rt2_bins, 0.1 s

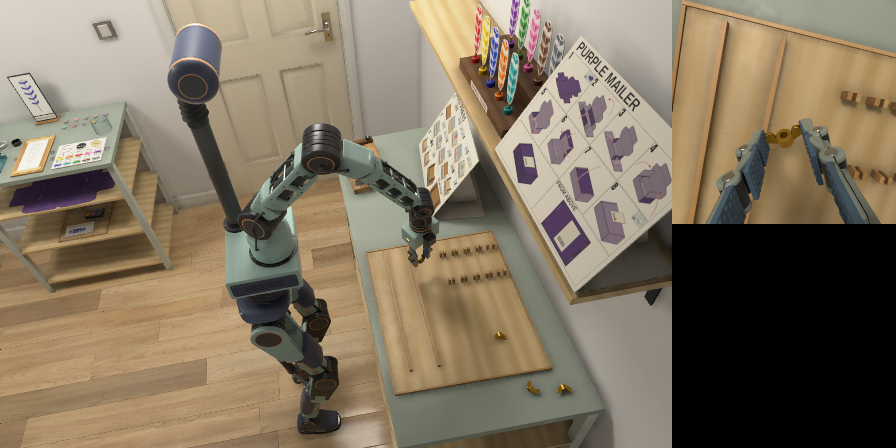R 469 -50 105, 3 14 -99, 89 44 9, 37. Base. Camera 222 -1045 1399, 0 68 -73, 98 -14 -12

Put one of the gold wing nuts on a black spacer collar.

0 126 151 130 136 132 127 211 128 128 128
